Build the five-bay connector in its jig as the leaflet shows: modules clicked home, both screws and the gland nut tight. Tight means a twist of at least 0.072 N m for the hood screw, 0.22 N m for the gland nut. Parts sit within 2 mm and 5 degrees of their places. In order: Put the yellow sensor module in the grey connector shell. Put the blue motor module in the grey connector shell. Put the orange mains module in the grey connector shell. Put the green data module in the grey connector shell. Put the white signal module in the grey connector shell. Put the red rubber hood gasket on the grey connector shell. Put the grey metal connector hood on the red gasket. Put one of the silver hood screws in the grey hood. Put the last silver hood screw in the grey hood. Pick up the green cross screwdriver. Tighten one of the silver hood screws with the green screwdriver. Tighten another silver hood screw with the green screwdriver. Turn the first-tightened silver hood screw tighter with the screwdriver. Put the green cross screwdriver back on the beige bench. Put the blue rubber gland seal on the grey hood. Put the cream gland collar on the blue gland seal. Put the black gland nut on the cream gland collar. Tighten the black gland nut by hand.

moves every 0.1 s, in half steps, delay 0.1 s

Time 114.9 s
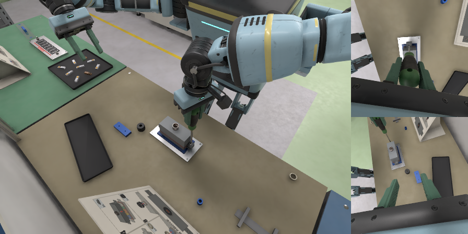C552 R432586381546575453429499429049e422578474 L510614338499600501416499446033e581534318

hold
hold
hold
hold
hold
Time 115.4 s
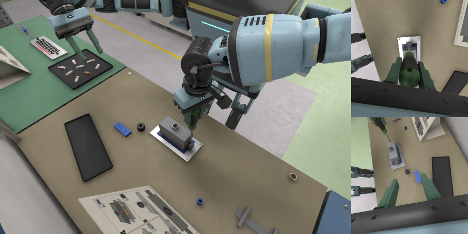C552 R432586381546575453429500429049e422578474 L510614338499600501416499446033e581534318

L503498499
L503496499
L504494498498500496500
L504498498
L504504498
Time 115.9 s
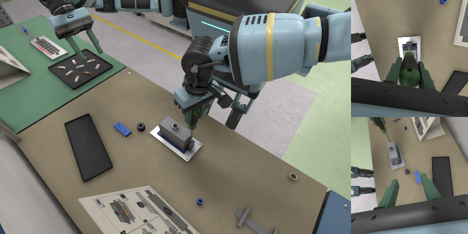C552 R432586381546575453429500429049e422578474 L510614338499600500416499446033e581533318

L504508498
L504508498
L503500499500500500500
L503500499498500499500
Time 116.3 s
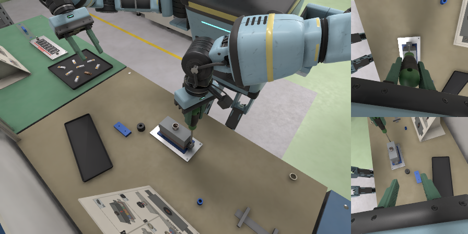C552 R432586381546575453429499429049e422578474 L511614338499600501416499446033e581534318

L500500500499500497500
hold
hold
hold
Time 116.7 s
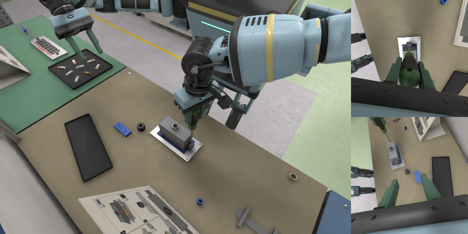C552 R432586381546575453429500429049e422578474 L510614338499600501416499446033e581534318

L500502500499550497500
L496504500499598497500e492526486
L497504498499614497500
L498502499498616499500
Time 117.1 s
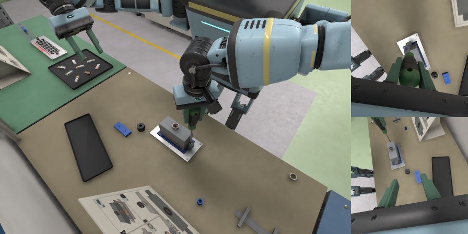C552 R432586381546575453429500429049e422578474 L510614338500600501401500489033e581537316

L498502499500618500500e496528486
L498502499500618500500
L498502499500616500500e497524489
L498502499500616500500
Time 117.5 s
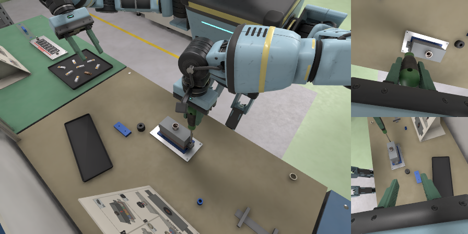C552 R432586381546575453429500429049e422578474 L510615338500600501429499570033e581543313

L500502500499616502500e499524490
L500502500499616502500
L500502500499618502500e497520494
L500502500499618502500
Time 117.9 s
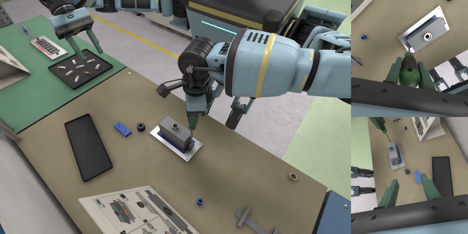C552 R432586381546575453429500429049e422578474 L510615339500600501508499600033e581549310

L500502500499616502500e497518494
L500502500499616502500
L500502500499616502500e498514496
L500500500499616502500
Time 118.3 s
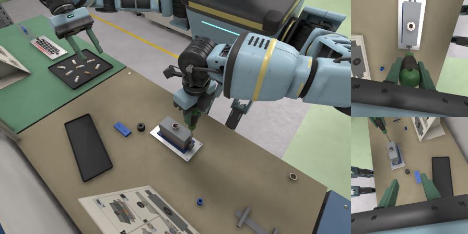C552 R432586381546575453429499429049e422578474 L510615339500600501582499557033e581553309

L500500500499618502500
L500502500500618500500e501518494
L501502498500616500500
L501502498500616500500e500516496
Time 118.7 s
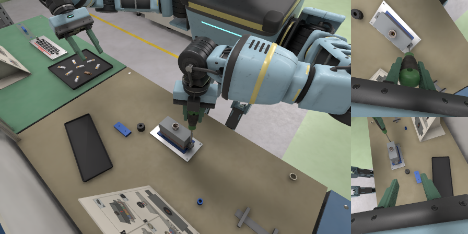C552 R432586381546575453429499429049e422578474 L510615339501600500596500473033e580557308

L501500498500616500500
L501500498500606500500e502510497
L501496498500558500500
L503490499500500500500
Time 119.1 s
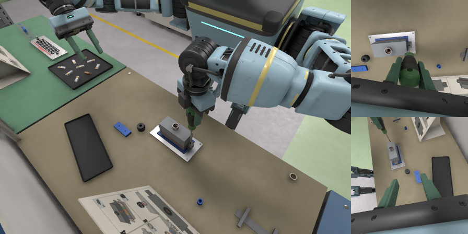C552 R432586381546575453429500429049e422578474 L510615339500600500548500412033e580560307

L502490501500444500500
L499496502499404502500e500484504
L496500502500388500500
L497500501500386500500e499480506
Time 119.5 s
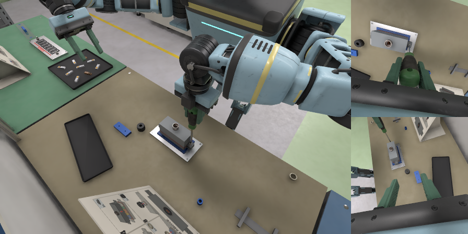C552 R432586380546575453429500429049e422579474 L510613339500600500584500445033e581558307

L497500501500386500500
L499498502498386499500
L499500502498386499500e499478506
L498500499500386500500
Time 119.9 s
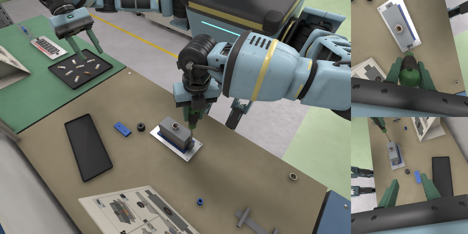C552 R432586380546575453429500429049e422578474 L510613339500600500596500528033e580555308

L498500499500386500500e503480506
L497500498500386500500
L498498499500386500500e499478509
L499498497500384500500
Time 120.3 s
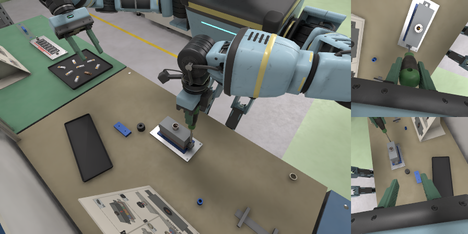C552 R432586381546575453429500429049e422578474 L509614339500600500542500591033e580550310

L501498498498384499500e498476511
L501500498500386500500
L501500498499386502500e503474511
L501500498500386500500
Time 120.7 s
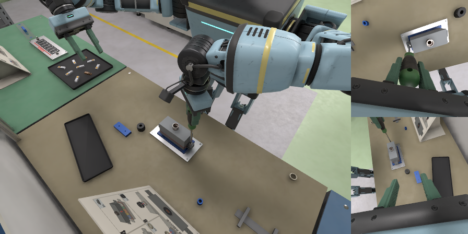C552 R432586381546575453429500429049e422578474 L510614338500600500458500591033e581545312

L501498498500386500500e499474513
L501500498500386500500
L502500501498386499500e500470516
L503500499498386499500
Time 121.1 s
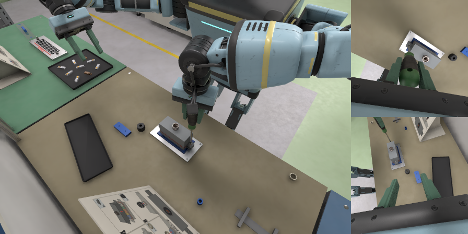C552 R432586381546575453429500429049e422578474 L510613338500600500404500527033e581540314

L502498501499386502500e500468521
L502500501499394502500
L502506501500434500500
L500508500500476500500
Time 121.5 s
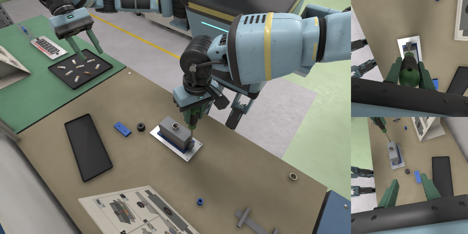C552 R432586381546575453429500429049e422579474 L510614338500600500413500450033e581534318

L500508500
hold
hold
L498502499501548498500e497510494
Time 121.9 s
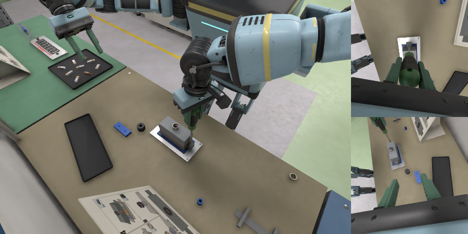C552 R432586381546575453429500429049e422578474 L510615338499600500416499446033e580533319

L497502498501598498500
L497502498500616500500
L498502499500616500500e501530482
L498502499500616500500
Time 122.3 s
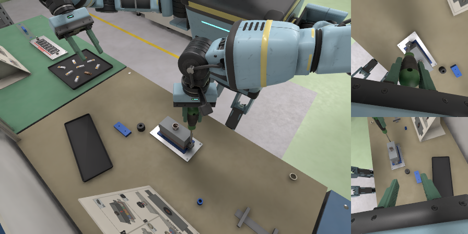C552 R432586381546575453429500429049e422578474 L510615338500600500401500512033e580538316

L498502499500618500500e497524489
L498502499500616500500
L498502499499616502500
L498502499499616502500e502522489
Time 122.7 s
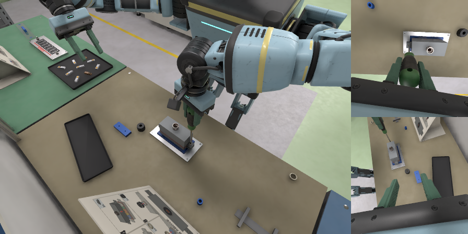C552 R432586381546575453429500429049e422579474 L509615339500600500446500584033e580544313

L498502499499616502500
L498502499499616502500e500518493
L498502499499618502500
L498502499499618502500
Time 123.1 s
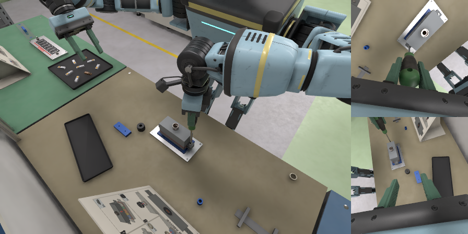C552 R432586381546575453429499429049e422578474 L509615339501600501530499595033e580549311

L500500500499616502500e500520493
L500500500501616503500
L500500500501616503500e503514495
L500500500502616501500
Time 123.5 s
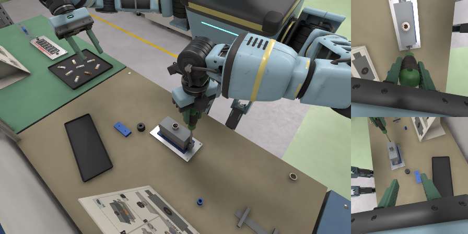C552 R432586381546575453429500429049e422579474 L510615339501600500593499537033e580554309

L500500500500618500500
L501502498502618501500e503516495
L501500498502616501500
L501500498502616501500
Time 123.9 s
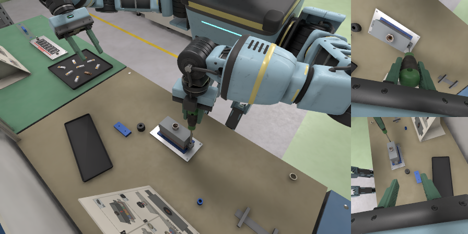C552 R432586381546575453429499429049e422578474 L510615339501600500588499452033e580557308

L501500498500608500500e503514495
L501496498
L500490500500498500500
L500490500499442502500
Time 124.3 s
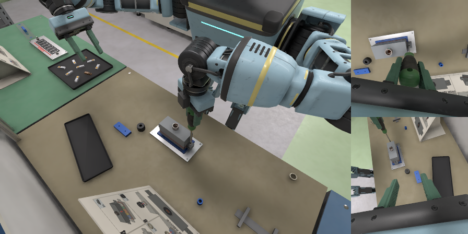C552 R432586381546575453429500429049e422579474 L510614339500600500548500412033e580560307

L499498502499404502500e500484504
L499500502500390500500
L498498503500388500500e499480506
L499500502500386500500
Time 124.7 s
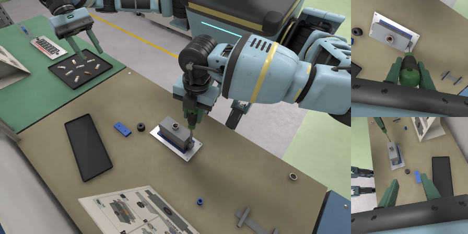C552 R432586381546575453429500429049e422579474 L510614339500600500593500464033e580557308

L497500501500386500500e499480506
L498502499500386500500
L498498499500386500500e497482505
L497498501500384500500
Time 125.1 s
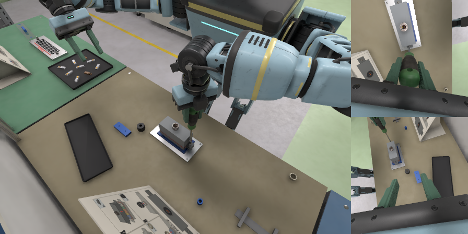C552 R432586381546575453429500429049e422579474 L510614339500600500588500547033e580553309

L498500499500384500500e498474511
L499500497500386500500
L499498497500386500500
L499500497500386500500e499480509
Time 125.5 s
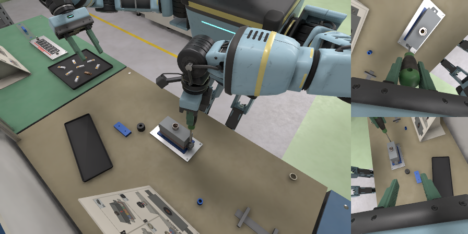C552 R432586381546575453429500429049e422578474 L509614339500600500521500598033e580548311

L501498498498386499500
L500498500498386499500e500474512
L500500500500386500500
L501500498500386500500e504470514
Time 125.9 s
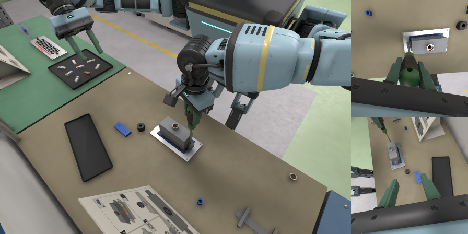C552 R432586381546575453429500429049e422578474 L509614338500600500439500580033e580544313

L504500498500386500500
L503498499499386502500
L502500501500386500500e499470518
L502500501498386499500
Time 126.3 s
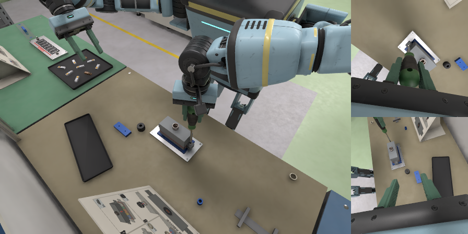C552 R432586381546575453429500429049e422578474 L510614338500600500400500506033e581538316

L502500501498392499500
L502506501500432500500
L501508498
L501506498
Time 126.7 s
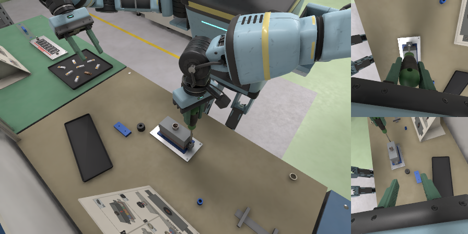C552 R432586381546575453429500429049e422578474 L510614338500600500416500446033e580533319

L500502500500500500500
hold
L500502500
L500502500500508500500e498496503
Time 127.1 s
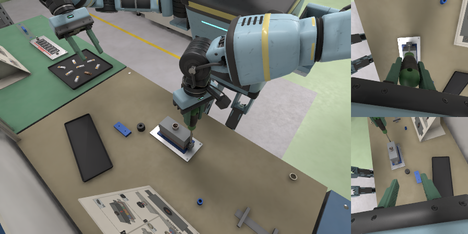C552 R432586381546575453429500429049e422578474 L510615338500600500416500446033e580533319

L498502499500548500500e499510495
L498502499500592500500
L497502498500614500500e502530480
L497502498500618500500
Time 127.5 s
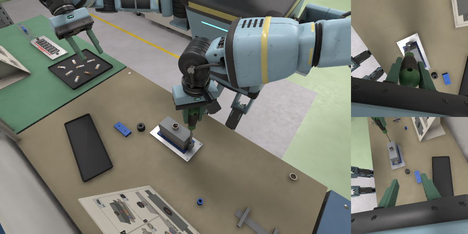C552 R432586381546575453429500429049e422578474 L510615338500600500401500489033e580536317

L498502499500618500500
L498502499500618500500e499528486
L498502499500618500500
L498502499500616500500e500524488
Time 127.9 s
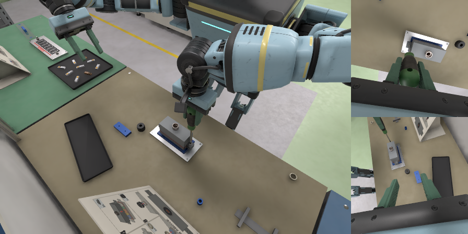C552 R432586381546575453429500429049e422578474 L509615339500600500429500570033e580542314

L498502499501616503500
L498502499501616503500e502524489
L499502502499616502500
L499502502499618502500e500518493
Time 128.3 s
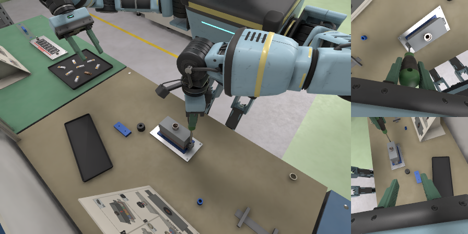C552 R432586381546575453429500429049e422578474 L509615339501600501509499600033e580547311

L500502500501618503500
L500502500501616503500
L500502500501616503500e502522492
L500502500501618503500
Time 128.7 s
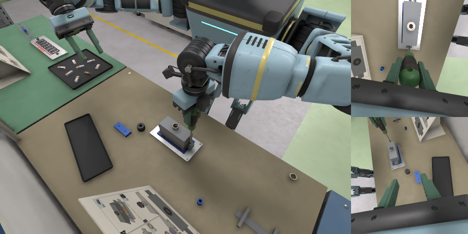C552 R432586381546575453429500429049e422578474 L510615339501600500582499557033e580552309

L500502500502616501500e500514496
L500502500500616500500
L500502500501618503500
L501502498501618503500e503518495
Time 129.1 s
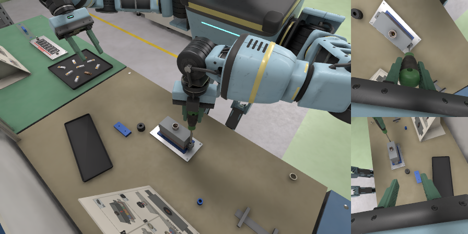C552 R432586381546575453429500429049e422579474 L510615339501600500596499473033e580556308

L501502498502616501500
L501500498502606501500
L500496500500558500500e501504498
L500490500500500500500
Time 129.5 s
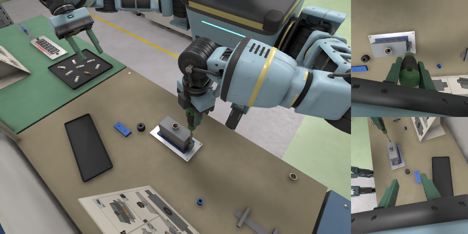C552 R432586380546575453429500429049e422578474 L510615339500600500548500412033e580560307

L499490502499442502500
L499496502499404502500e502482504
L499500502500388500500
L497498501500386500500e499480506
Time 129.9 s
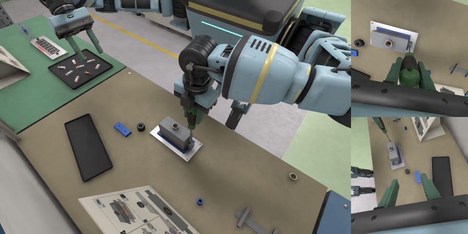C552 R432586381546575453429500429049e422578474 L510614339500600500583500445033e580558308

L497500501500386500500
L497500501500386500500e499480506
L499502502500386500500
L498498499500386500500e496480507
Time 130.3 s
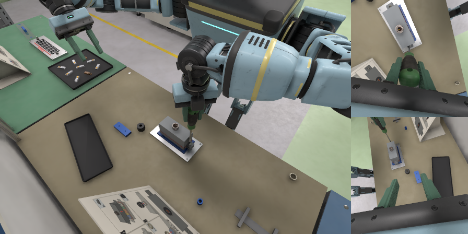C552 R432586381546575453429500429049e422578474 L509614339500600500596500528033e580554309

L498498499500386500500
L498500499500386500500e499478509
L498500499500386500500
L499498497500386500500e498476511
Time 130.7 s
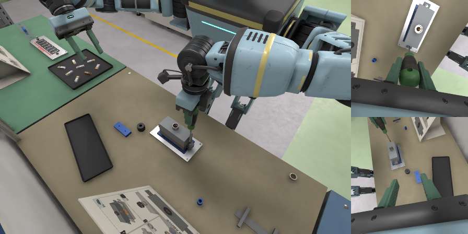C552 R432586380546575453429500429049e422578474 L509614339500600500542500591033e580550310

L499498497500386500500
L501500498500384500500e500474512
L501502498500386500500
L501498498500386500500
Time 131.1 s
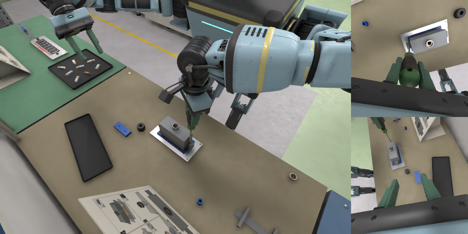C552 R432586380546575453429500429049e422578474 L509614338500600500458500591033e580544312

L501498498498386499500e498472515
L503500499500386500500
L503500499500386500500e501468519
L502500501500386500500
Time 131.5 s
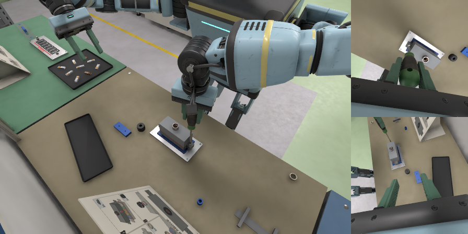C552 R432586381546575453429500429049e422578474 L509614338500600500404500527033e580539315

L502498501498386499500
L502498501498392499500e498470520
L502506501500434500500
L500510500499476502500
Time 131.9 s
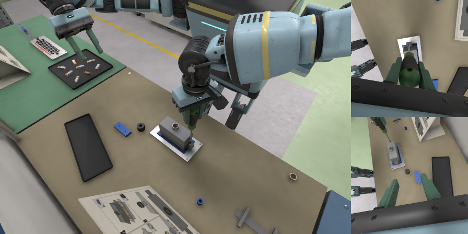C552 R432586381546575453429499429049e422578474 L510614338500600500414500450033e580533319

hold
hold
L498502499500550500500
L497502498500598500500e501526482
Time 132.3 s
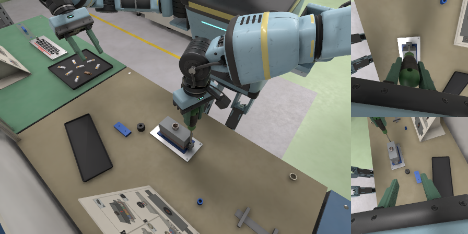C552 R432586381546575453429500429049e422578474 L510615338500600500414500450033e579532320

L497502498500616500500
L497502498500618500500e505530480
L497502498502618501500
L497502498502618501500e500530484
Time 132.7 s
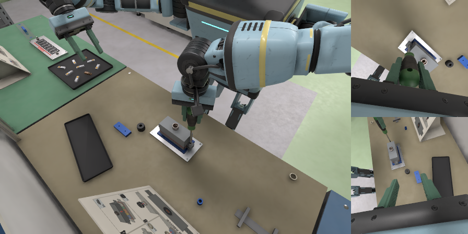C552 R432586381546575453429500429049e422578474 L509615338500600500405500533033e580538316

L498502499499618502500
L497502501499618502500e500524488
L498502499499618502500
L498502499501618503500e503520490
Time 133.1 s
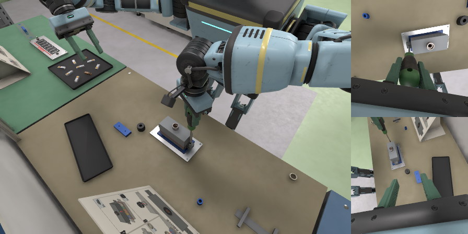C552 R432586381546575453429500429049e422578474 L509615339501600500465500594033e580544313

L498500499501618503500
L497502501499618502500
L499500502499618502500e501522491
L500500500501618503500
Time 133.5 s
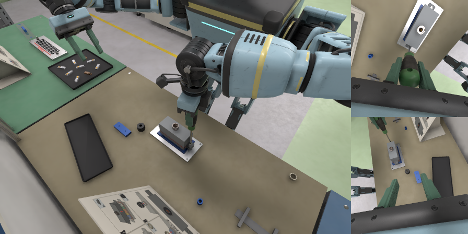C552 R432586381546575453429500429049e422578474 L509615339501600500550499587033e579550310

L500500500501618503500e504518493
L500500500501616503500
L500500500501616503500e504518493
L501500498501616503500
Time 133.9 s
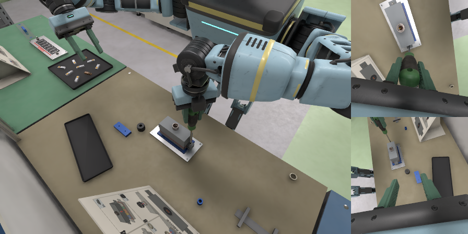C552 R432586381546575453429499429049e422578474 L510615339501600500599499516033e580554309

L501500498501616503500e503516495
L501500498502616501500
L499500497500618500500e500516496
L501500498499608502500
